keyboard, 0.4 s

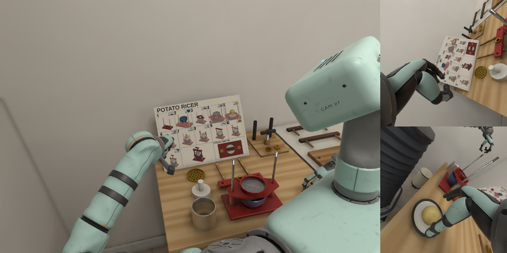R 435 691 675, -14 99 -1, -98 -14 -12, 81, tips 13 -10 103, 18 87 105, 4 89 105. L -112 474 646, -14 90 42, -41 33 -85, 8, tips 15 -25 90, 15 -54 92, 5 -37 62. Base. Camera 745, -3 50 86, 100 7 0

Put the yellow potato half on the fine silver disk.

R> a2 f23 x11 thumb 0 9 1 index 0 -6 0 middle 0 -10 0 L> x1
